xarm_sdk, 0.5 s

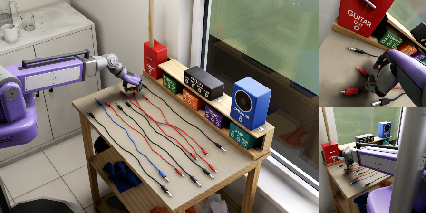R 621 242 867, 1 4 -100, 99 -14 0, 5, tips 17 31 104, 18 64 105, 7 37 87, -9 31 78, -19 32 70. Base. Camera 260 -1409 2053, 23 76 -61, 96 -29 0
arm.set_servo_cartesian([620.9, 242.0, 866.7, -180.0, -2.3, 81.7])
arm.set_gripper_position(42)
arm.move_thumb(17.4, 30.8, 103.6)
arm.move_index(18.0, 64.1, 104.6)
arm.move_middle(6.6, 36.7, 86.6)
arm.move_ring(-8.7, 31.5, 78.0)
arm.move_little(-18.5, 31.9, 70.3)
base.move(0.0, 0.0, 0.0)

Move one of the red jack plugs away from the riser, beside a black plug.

arm.set_servo_cartesian([621.7, 251.4, 847.3, -179.9, -1.7, 81.2])
arm.set_gripper_position(40)
arm.move_thumb(17.3, 30.6, 103.7)
arm.move_index(18.0, 63.6, 104.7)
arm.move_middle(6.6, 36.7, 86.7)
arm.move_ring(-8.8, 31.4, 77.6)
arm.move_little(-18.1, 32.1, 70.8)
